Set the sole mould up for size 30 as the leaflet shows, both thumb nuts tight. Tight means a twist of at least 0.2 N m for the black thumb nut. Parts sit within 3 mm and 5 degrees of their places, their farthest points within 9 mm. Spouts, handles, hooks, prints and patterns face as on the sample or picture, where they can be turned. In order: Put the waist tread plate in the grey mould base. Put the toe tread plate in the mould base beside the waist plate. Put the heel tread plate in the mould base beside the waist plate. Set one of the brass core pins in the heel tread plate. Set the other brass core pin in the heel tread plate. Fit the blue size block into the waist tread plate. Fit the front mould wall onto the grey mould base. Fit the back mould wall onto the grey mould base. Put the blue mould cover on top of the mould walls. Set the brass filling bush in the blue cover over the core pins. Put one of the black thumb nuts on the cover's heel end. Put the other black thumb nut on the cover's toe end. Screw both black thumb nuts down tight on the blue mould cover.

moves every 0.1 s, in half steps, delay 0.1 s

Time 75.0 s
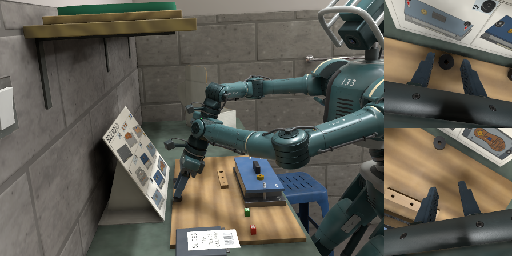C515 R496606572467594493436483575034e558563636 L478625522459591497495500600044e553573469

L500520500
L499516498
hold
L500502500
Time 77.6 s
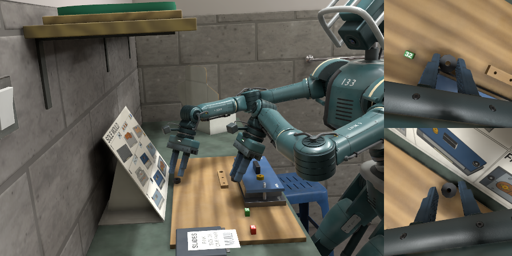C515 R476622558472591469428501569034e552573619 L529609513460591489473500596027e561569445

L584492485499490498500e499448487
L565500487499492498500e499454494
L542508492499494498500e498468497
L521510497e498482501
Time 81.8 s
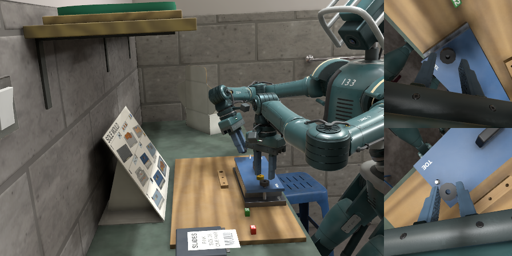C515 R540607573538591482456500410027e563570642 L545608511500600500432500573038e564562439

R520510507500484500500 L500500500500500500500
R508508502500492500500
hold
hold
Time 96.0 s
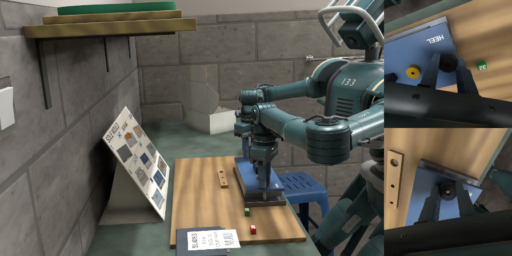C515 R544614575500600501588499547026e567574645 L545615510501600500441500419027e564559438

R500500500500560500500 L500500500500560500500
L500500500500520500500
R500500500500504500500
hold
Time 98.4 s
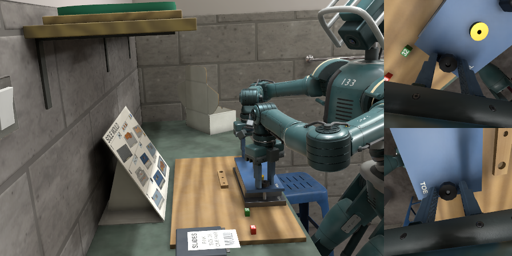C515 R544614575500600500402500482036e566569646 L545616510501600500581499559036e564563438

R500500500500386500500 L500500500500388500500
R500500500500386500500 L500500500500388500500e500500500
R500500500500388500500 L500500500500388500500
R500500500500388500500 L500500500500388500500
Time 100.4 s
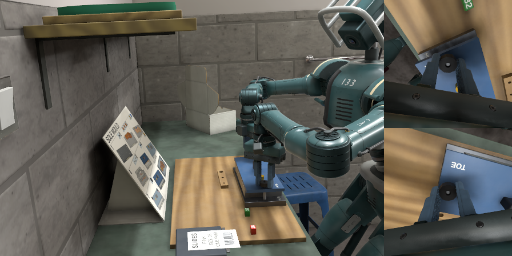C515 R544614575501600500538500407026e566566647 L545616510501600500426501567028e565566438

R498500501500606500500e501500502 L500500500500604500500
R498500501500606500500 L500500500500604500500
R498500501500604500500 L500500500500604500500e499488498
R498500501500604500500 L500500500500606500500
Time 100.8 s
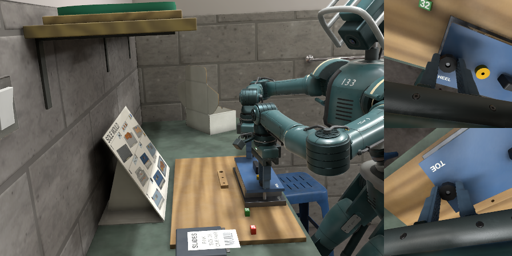C515 R544614575500600500460500408026e566567646 L544616510501600500496500600028e564565438

R498500501500606500500 L500500500500606500500
R498500501500606500500 L500500500500604500500
R499500503500604500500 L500500500500604500500
R499500503500604500500 L500500500500604500500
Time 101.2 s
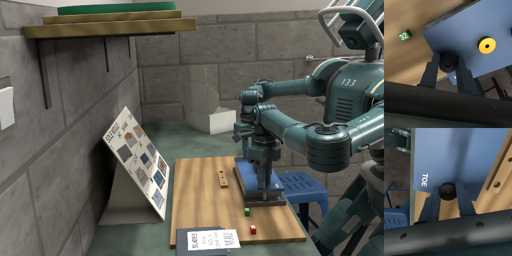C515 R544615575500600500406500465026e566568646 L544616511501600500569500572028e564563438

R499500503500606500500e501498502 L499500498500604500500
R501500502500606500500 L499500498500606500500
R501500502499604498500 L499500498500606500500
R501500502499604498500 L499500498500604500500
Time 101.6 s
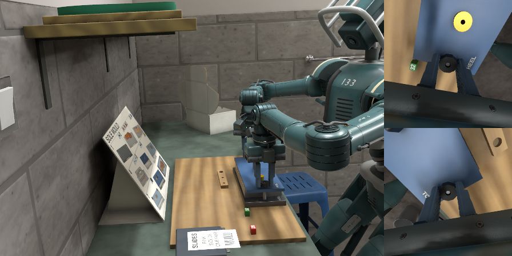C515 R544615575500600501410500543026e566569646 L545616511501600500600499500028e564562438

R501500502500606500500 L499500498500604500500e501490497
R501500502500606500500 L499500498500604500500
R501500502499604498500 L499500498500604500500
R501500502499604498500 L499500498500604500500
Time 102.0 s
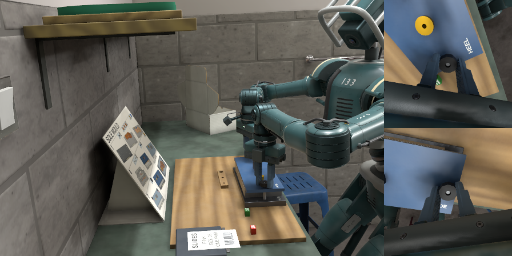C515 R544615575500600501478499598026e566571645 L545616511501600500562499422028e564561438

R500500500500604500500 L499500498500604500500
R500502500500604500500 L499500498500604500500
R500502500500604500500 L499500498500604500500
R500502500500604500500e501504502 L500500500500604500500
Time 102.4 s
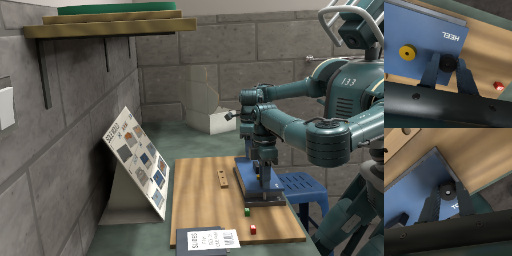C515 R544615575500600501546499589026e566573645 L545616510501600500497500400028e564561438

R500502500500604500500 L500500500500604500500
R500502500500606500500 L500500500500606500500e501490497
R500502500500598500500 L500500500500598500500
R500502500500560500500 L500500500500560500500
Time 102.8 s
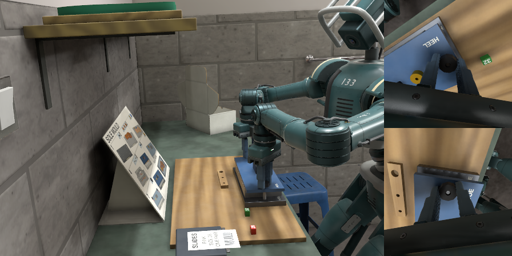C515 R544615575501600501596499529026e567574645 L545616510501600500426500432028e564559438

R500500500500522500500 L500500500500520500500
hold
L500500500500500500500
R500500500500496500510 L500500500500498500510
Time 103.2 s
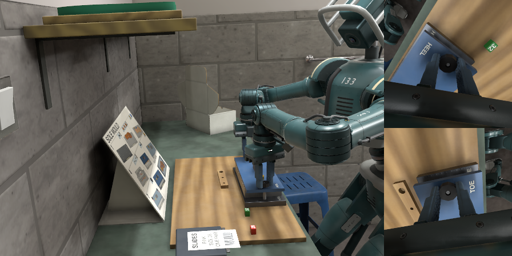C515 R544615575501600501600499502026e567575645 L545616510501600500411501454028e564559438

R500500500500484500500 L500500500500484500508
R500500500500464500500 L500500500500466500500
R500500500500432500500 L500500500500432500500
R500500500500402500500 L500500500500402500500
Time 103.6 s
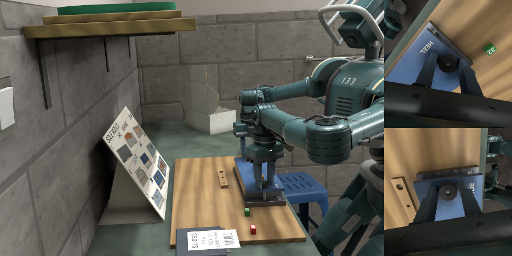C515 R544615575501600501599499516036e567574645 L545616510501600500418500443036e564559438

R500500500500390500500 L500500500500390500500
R500500500500388500500 L500500500500388500500e501500497
R500500500500388500500 L500500500500388500500
R500500500500386500500 L500500500500388500500
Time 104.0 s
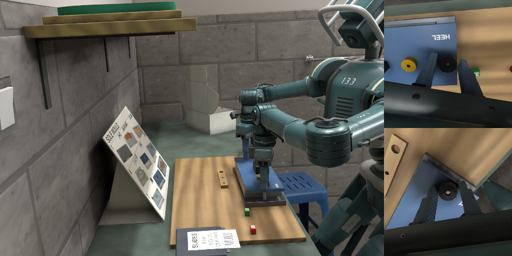C515 R544615575501600501549499587036e567572645 L545616510501600500494500400036e564560438

R500500500500386500500 L500500500500388500500
R500500500500388500500 L500500500500388500500
R500500500500388500500 L500500500500386500500e501500497
R500500500500388500500 L500500500500386500500
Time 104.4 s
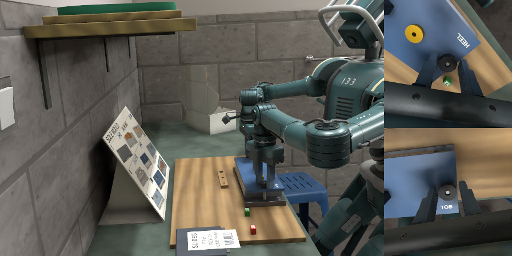C515 R544615575500600501476499597036e566571646 L545616510501600500564499423036e564562438

R500500500500386500500 L500500500500386500500
R500500500500388500500 L500500500500388500500
R500500500499388498500 L500500500500388500500
R500500500499388498500 L500500500500388500500
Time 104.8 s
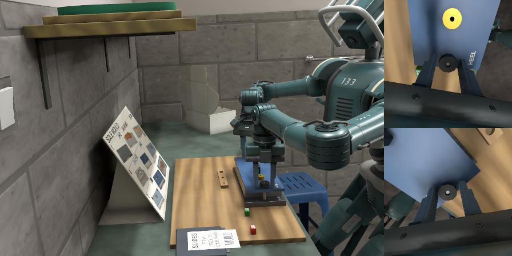C515 R544615575500600501411500545036e566570646 L545616510501600500600499499036e564562438

R500500500500388500500 L500500500500388500500e500500500
R500500500500388500500 L500500500500388500500
R500500500500388500500 L500500500500388500500
R500500500500386500500 L500500500500388500500
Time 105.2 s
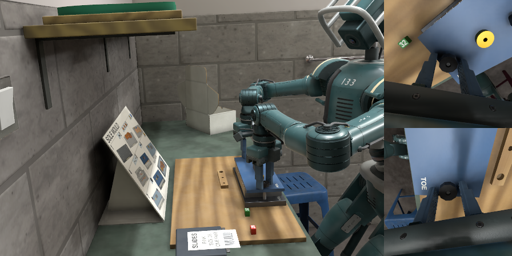C515 R544615575501600500412501452036e566568646 L545616510501600500558499582036e564564438

R500500500500386500500 L500500500500388500500
R500500500500388500500 L500500500498386501500
R500500500500388500500 L500500500498386501500e498498501
R500500500500388500500e499488503 L500500500500388500500
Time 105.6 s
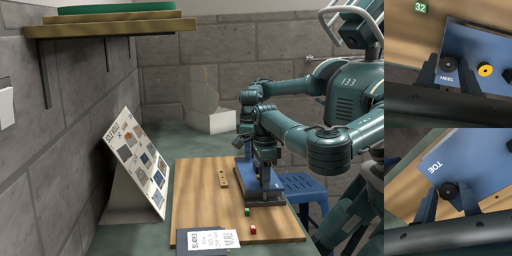C515 R544615575501600501480501402036e566567646 L545616510501600500475500597036e564565438

R500500500500388500500 L500500500500388500500
R500500500500388500500 L500500500500388500500
R500500500500388500500 L500500500500388500500
R500500500500394500500 L500500500500396500500
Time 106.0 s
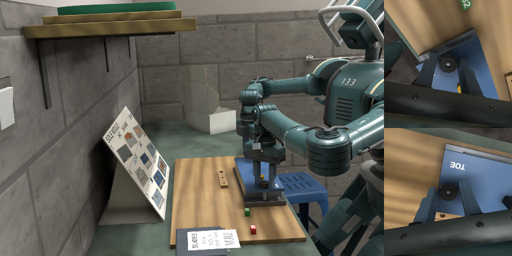C515 R544615575500600500561500421036e566565647 L545616510501600500411501545036e565566438

R500500500500434500500 L500500500500434500500
R500500500500478500500
hold
hold
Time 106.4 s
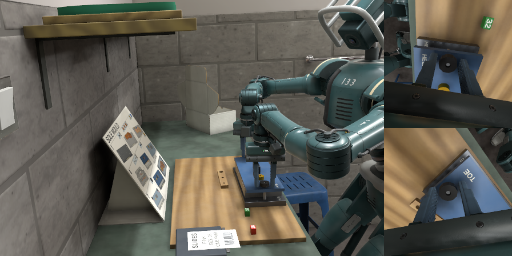C515 R544615575500600500587500451036e566565647 L545616510501600500400501506036e565567438

R500500500500516500486 L500500500500516500487
R500500500500536500500 L500500500500536500500
R500500500500566500500 L500500500500564500500
R500500500500592500500 L500500500500590500500
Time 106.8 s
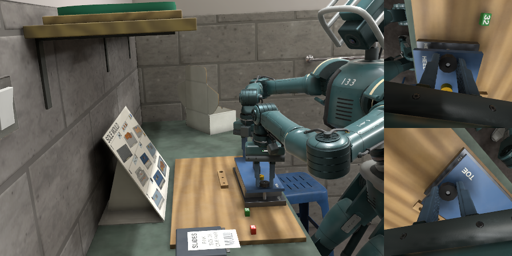C515 R544615575501600500576500435027e566565647 L545616510501600500403501526028e565567438

R500500500500602500500 L500500500500602500500
R500500500500604500494e500502500 L500500500500606500494
R498500501500604500500 L500500500500606500500
R498500501500604500500 L500500500500604500500
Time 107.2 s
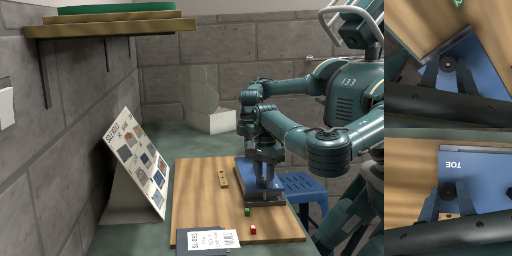C515 R544615575500600500509500400027e566566646 L544616510501600500449500586028e565566438

R498500501500604500500 L500500500500604500500e499488498
R498500501500606500500 L500500500500604500500
R498500501500606500500e500500500 L500500500500604500500
R498500501500604500500 L502502499500606500500
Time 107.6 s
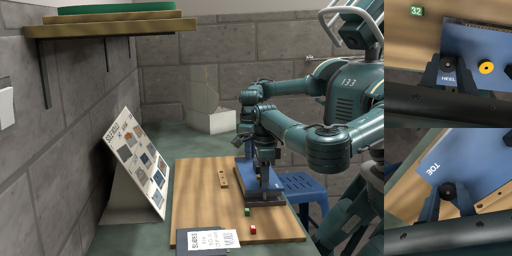C515 R544615575501600500434501425027e566568646 L544616510501600500526500597028e564564438

R498500501500604500500 L502502499500606500500
R499500503500606500500 L502502499500604500500
R500500500500604500500 L500502500500604500500
R500500500500604500500 L499502498500604500500
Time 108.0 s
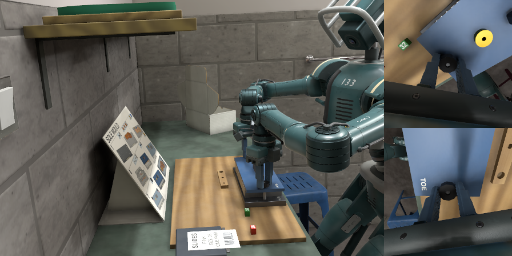C515 R544615575501600500400501495026e566569646 L544616511501600500588499548028e564563438

R500500500500604500500 L499502498500604500500
R500500500500606500500 L499502498500604500500
R500500500500606500500e500500500 L499502498500604500500e500490500
R500500500500604500500 L499502498500604500500
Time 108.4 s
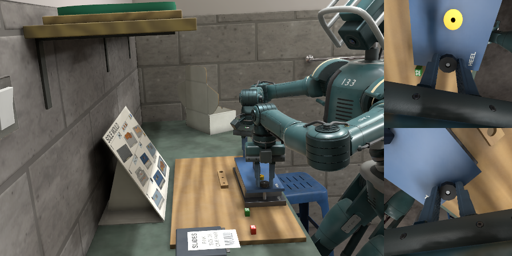C515 R544615575500600500420500560026e566571646 L545616511501600500598499481028e564563438

R500500500500604500500 L499502498500606500500
R500500500500604500500 L499502498500606500500
R500500500500604500500 L499502498500604500500
R498500501500606500500 L499502498500604500500
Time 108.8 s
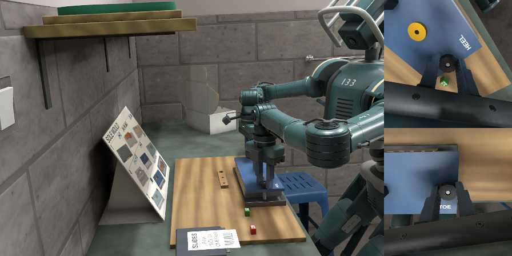C515 R544615575500600500487500599026e566572646 L545616511501600500554499416028e564561438

R498500501500604500500 L499502498500604500500
R498500501500604500500 L499502498500604500500
R498500501500606500500e501502502 L499502498500606500500
R498500501500606500500 L500502500500606500500
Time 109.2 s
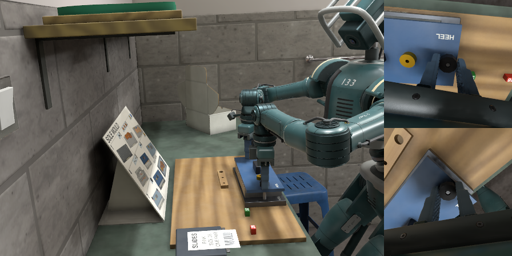C515 R544615575500600501562499578026e567574645 L545616510501600500478500403028e564561438

R498500501500604500500 L500502500500604500500e501490495
R500500500500596500500 L500502500500596500500
R500500500500562500500 L500502500500560500500
L500502500500522500500
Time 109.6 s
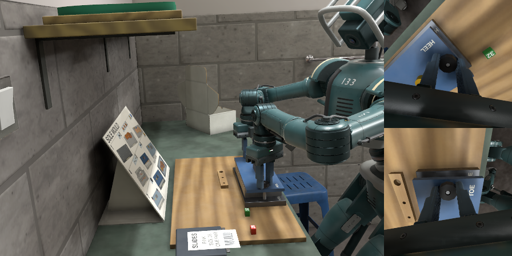C515 R544615575500600501599500512026e567575645 L545616510501600500416500446028e564559438

hold
hold
R501500502500484500510 L500502500500482500510
R501500502500464500500 L500502500500462500508
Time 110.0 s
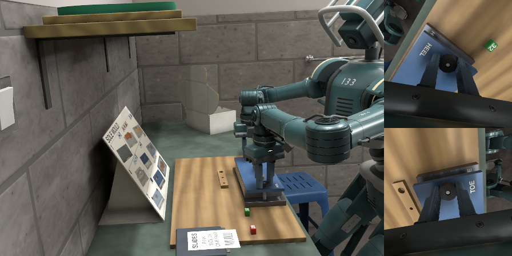C515 R544615575500600501600500502026e567575645 L545616510501600500411500455028e564559438

R500500500500434500500 L500500500500434500500
R499500498500408500500 L498498501500408500500
R500500500500398500500 L498500501500396500500
R500500500500396500500 L500500500500396500500
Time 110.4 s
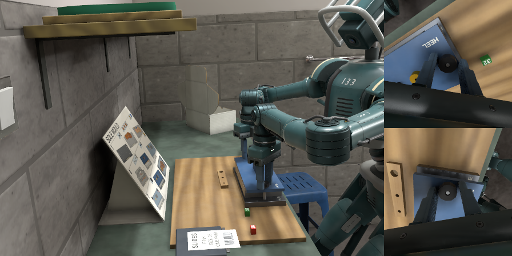C515 R544615575500600501583499556036e567574645 L544616510501600500450500413036e564560438

R500500500500394500500 L500500500500396500500e501500497
R500500500500394500500 L500500500500394500500
R500500500500396500500 L500500500500394500500
R500500500500396500500 L501500502500394500500
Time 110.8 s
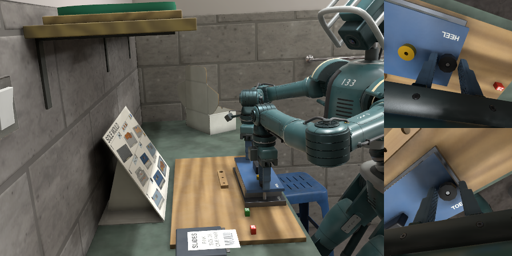C515 R544615575500600501526499596036e566573645 L544616510501600500518499402036e564560438

R500500500500394500500 L500500500500394500500
R500500500500394500500 L500500500501396502500
R500500500500396500500 L500500500501396502500e502500496
R500500500500396500500 L500500500500394500500
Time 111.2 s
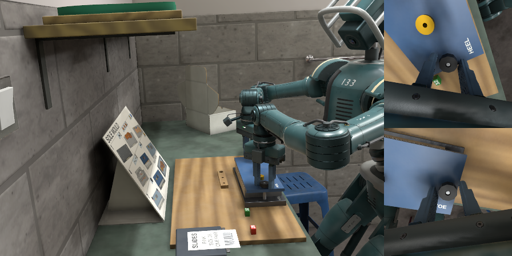C515 R544615575500600501441500580036e566571646 L545616510500600500588500453036e564562438

R500500500500394500500 L500500500500394500500
R500500500500394500500 L500500500500396500500
R500500500500396500500 L500500500500396500500
R500500500500396500500 L500500500500394500500e500500500
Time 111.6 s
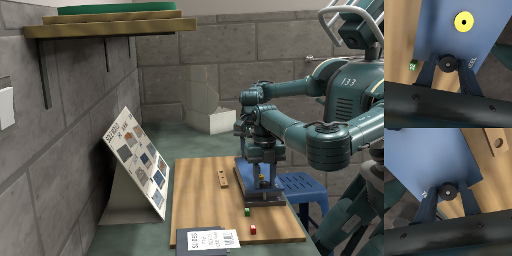C515 R544615575500600500401500513036e566569646 L544616510501600500595499531036e564563438

R498500501502396499500 L500500500500394500500
R498500501502394499500 L500500500500394500500
R500500500500394500500 L500500500500396500500
R500500500500396500500 L500500500500396500500
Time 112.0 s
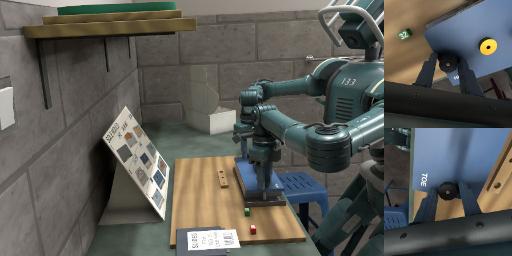C515 R544615575500600501422501437036e566568646 L544616510501600500543500590036e564564438

R500500500500396500500 L500500500500394500500
R500500500500402500500 L500500500500402500500e500502500
R500500500500440500500 L500500500500440500500
R500500500500478500500 L500500500500480500500
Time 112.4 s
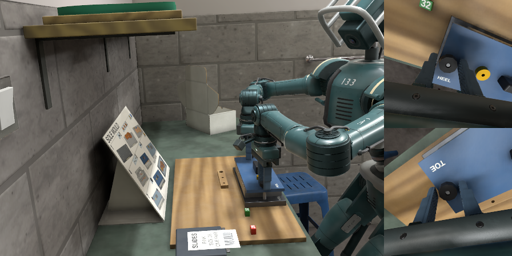C515 R544615575500600501478501402036e566567646 L544616510501600500476500597036e564565438

hold
L500500500500500500500
hold
R500500500500504500486 L500500500500502500487
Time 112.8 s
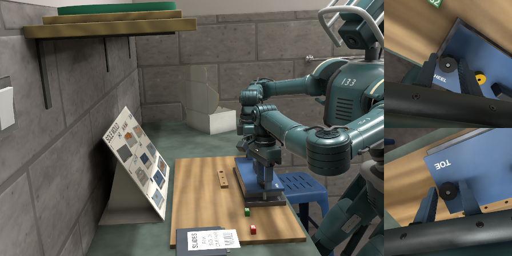C515 R544615575500600501488501401036e566567646 L544616510501600500467500595036e564565438

R500500500500516500500 L500500500500516500500
R500500500500530500500 L500500500500530500500
R501500502500536500500 L500500500500538500500
R501500502500538500500e499494498 L500500500500540500500
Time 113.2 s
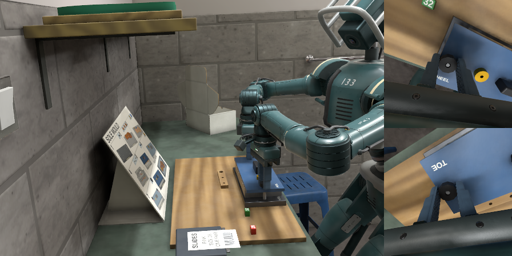C515 R544615575500600500469501405027e566567646 L544616510501600500486500599028e564565438

R500500500500546500494 L500500500500548500494
R500500500500556500500 L500500500500558500500
R500500500500562500500 L500500500500562500500
R500500500500562500500 L502500499500562500500
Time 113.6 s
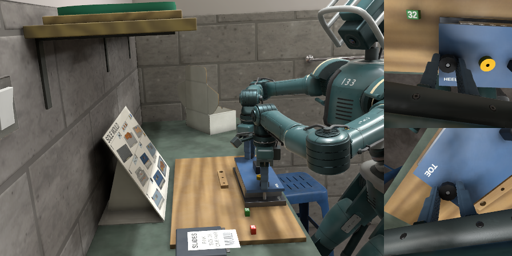C515 R544615575500600501434501425027e566567646 L544616510501600500528500596028e564564438

R500500500500562500500 L502500499500560500500
R500500500500562500500 L502500499500560500500
R500500500500562500500 L500500500500562500500
R500500500500562500500 L500500500500562500500
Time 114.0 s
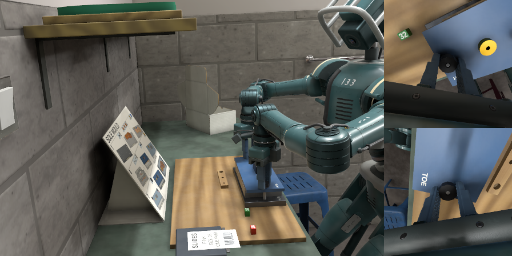C515 R544615575500600501409501458027e566568646 L544616511501600500564499577028e564564438

R500500500500562500500 L500500500500562500500
R500500500500562500500 L501500497500562500500
R500500500500560500500 L501500497500562500500
R500500500500560500500e501496502 L499500498500560500500e497490499
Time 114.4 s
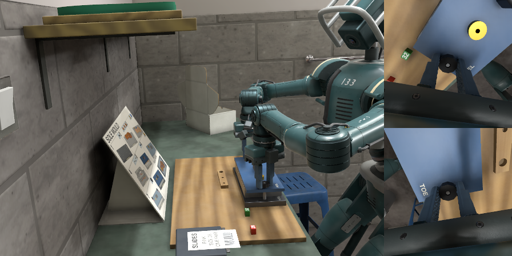C515 R544615575500600501400500504027e566569646 L545616511501600500592499539028e564564438

R500498500500562500500 L499500498500560500500
R500498500500562500500 L499500498500562500500
R500498500500562500500 L500500500500564500500
R500498500500562500500 L500500500500562500500
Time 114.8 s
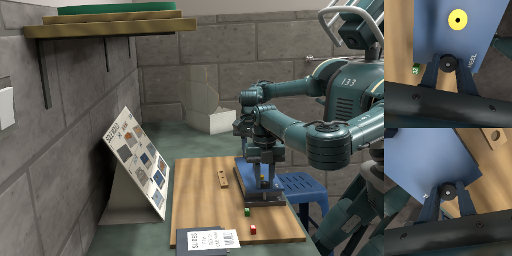C515 R544615575501600501416500554027e566570646 L545616510501600500599499488026e564562438

R500498500500564500500 L500500500500562500500
R500500500500488500500 L500500500500488500500
hold
hold
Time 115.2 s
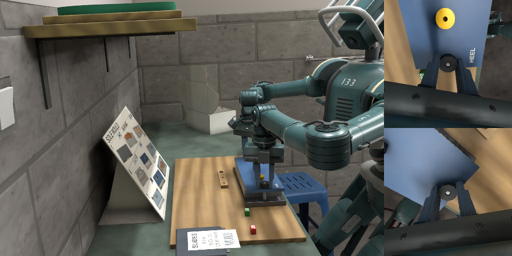C515 R544615575501600501419500559026e566570646 L545616510501600500598499481026e564562438

hold
hold
R500500500500512500490 L500500500500506500490
R500500500500526500500 L500500500500514500500
R500500500500534500500 L500500500500522500500
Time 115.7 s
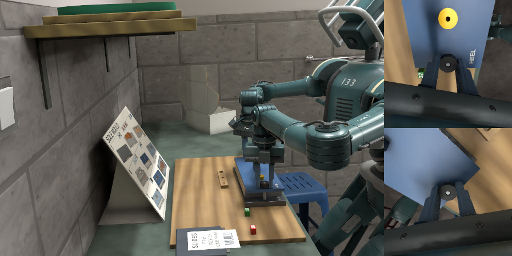C515 R544615575501600501424500565026e566570646 L545616510501600500597499478026e564562438

R500500500500534500500 L500500500500522500500
R500500500500524500500 L500500500500516500500
hold
hold
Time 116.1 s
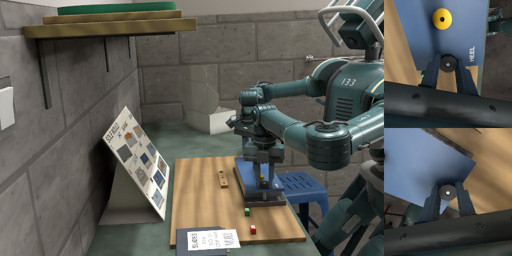C515 R544615575501600501433500574026e566571646 L545616510501600500595499469026e564562438

R500500500500506500516 L500500500500504500516
hold
hold
hold
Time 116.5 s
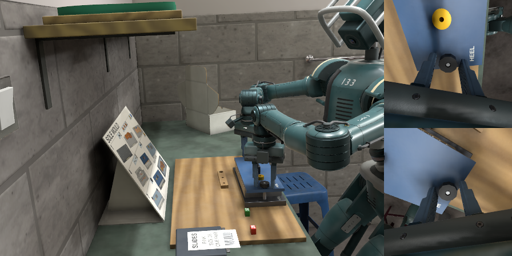C515 R544615575501600501434500575041e566571646 L544616510501600500595499468042e564562438

hold
hold
hold
R500494500500496500500 L499494498500494500500
R499486503500494500500 L500486496499488503500
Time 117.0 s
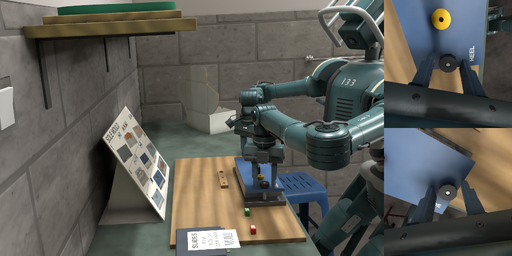C515 R544615575501600501435500576042e566571646 L544616510501600500595499468042e564562438

R500472507499498503500 L497474488501480506500
R496462514500504507500 L495464480502474511500
R491450524498510513500 L493452469504466514500
R488442535498516517500 L491444461506456518500
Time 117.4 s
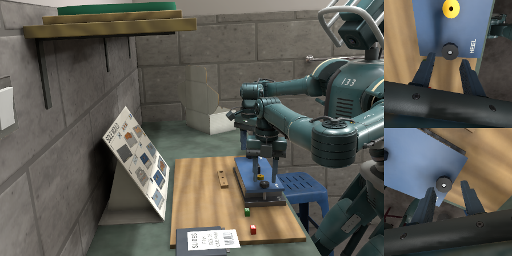C515 R543607579495600500436497577042e568567649 L543608506493600501599507488042e568558433

R489440544496520521500 L491442457509450520500
R487444549495522524500 L490444455510450522500
R485454546496520521500 L490452459510454517500
R487468538496516516500 L491466468510464513500
